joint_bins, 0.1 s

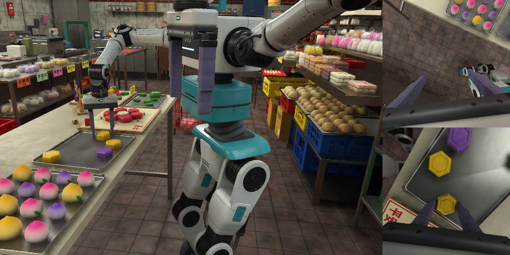R joints 93 52 -117 110 -97 66 -26, 413 -253 20, 0 0 -100, 100 -9 0, 62. L joints 9 117 8 113 122 -95 25, 325 407 323, 0 0 -100, 0 -100 0, 128. Torso joints 377. Base. Camera 562 933 467, -40 -85 -34, -91 41 2

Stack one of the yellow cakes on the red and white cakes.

128 128 128 127 130 128 125 118 128 128 128 128 128 128 128 255 128 128 128 128
